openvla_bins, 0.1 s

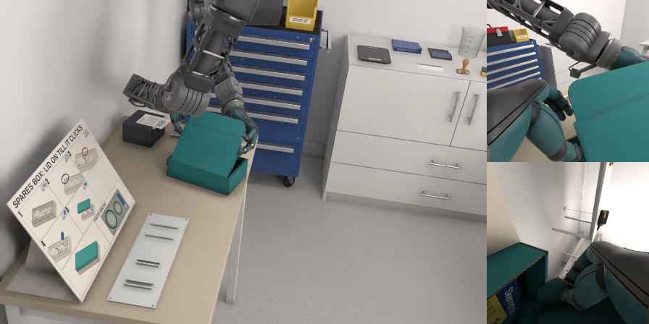R -16 -36 1795, -33 83 -45, 94 32 -9, 0, tips 12 41 123, 20 53 125, 6 53 125, -10 43 56. L -184 -112 1869, 40 86 33, -50 50 -71, 49, tips 15 -14 125, 24 -78 126, 7 -78 125, -10 -40 66. Base. Camera 1017, 9 -85 -52

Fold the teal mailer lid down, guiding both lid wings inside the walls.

129 131 131 121 126 130 0 128 128 128 128 128 128 128 128 128 128 128 128 128 130 132 128 128 128 129 128 128 128 128 128 128 128 128 128 128 128 128 128 128 128
